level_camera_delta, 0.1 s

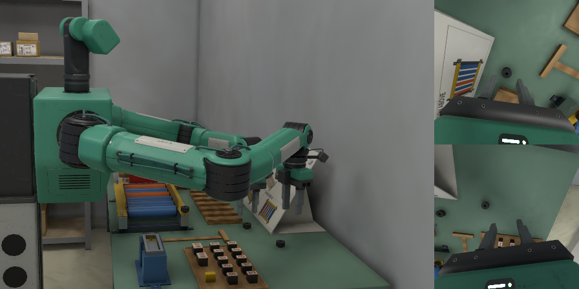R 226 450 1449, 0 100 0, 52 0 -86, 44. L 117 536 1683, 0 100 0, -89 0 -45, 44. Base. Camera 600, 1 19 98, 100 -3 0

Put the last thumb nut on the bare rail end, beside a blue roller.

R500500500 L501525499500494500500 B500500500
